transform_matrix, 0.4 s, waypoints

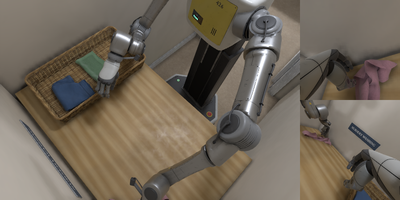R 614 -47 183, 23 12 -97, 86 45 26, 35, tips 14 25 134, 25 76 136, 6 76 135, -12 76 132. L 822 453 59, 6 3 -100, -88 -46 -7, 32, tips 15 -27 134, 25 -75 136, 6 -75 135, -12 -75 131. Base. Camera 809 440 1089, -31 -34 -89, -80 60 6
right matrix: -0.463 0.856 0.231 0.614 0.887 0.447 0.118 -0.047 -0.002 0.260 -0.966 0.183; gripper: 0.035; thumb: 0.014 0.025 0.134; index: 0.025 0.076 0.136; middle: 0.006 0.076 0.135; ring: -0.012 0.076 0.132
left matrix: 0.461 -0.885 0.063 0.822 -0.887 -0.460 0.032 0.453 0.000 -0.071 -0.997 0.059; gripper: 0.032; thumb: 0.015 -0.027 0.134; index: 0.025 -0.075 0.136; middle: 0.006 -0.075 0.135; ring: -0.012 -0.075 0.131
base: 0.000 0.000 0.000

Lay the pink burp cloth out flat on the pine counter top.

right matrix: -0.463 0.856 0.231 0.614 0.886 0.448 0.117 -0.048 -0.003 0.259 -0.966 0.182; index: 0.024 0.076 0.136; middle: 0.007 0.077 0.136; ring: -0.012 0.077 0.132
left matrix: 0.461 -0.886 0.055 0.824 -0.887 -0.460 0.025 0.453 0.003 -0.061 -0.998 0.053; thumb: 0.014 -0.026 0.134; middle: 0.006 -0.074 0.134; ring: -0.012 -0.075 0.132
